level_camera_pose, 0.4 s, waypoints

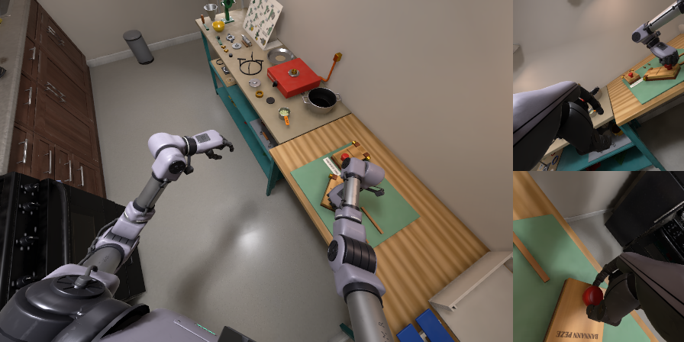R 370 772 219, 15 97 21, -71 25 -66, 19, tips 15 22 124, 22 69 125, 5 43 72, -11 40 64, -27 38 58. L -125 573 357, 29 94 18, -79 34 -51, 24, tips 15 -20 125, 23 -73 125, 5 -44 74, -11 -40 66, -27 -38 59. Base. Camera 1720, 0 90 43, 100 0 0
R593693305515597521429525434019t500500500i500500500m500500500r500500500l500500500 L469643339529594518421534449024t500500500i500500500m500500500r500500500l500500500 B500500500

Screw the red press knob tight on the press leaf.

R593693305520597517416525453004t501508499i499493499m500500496r500500496l500500497 Ll500499500
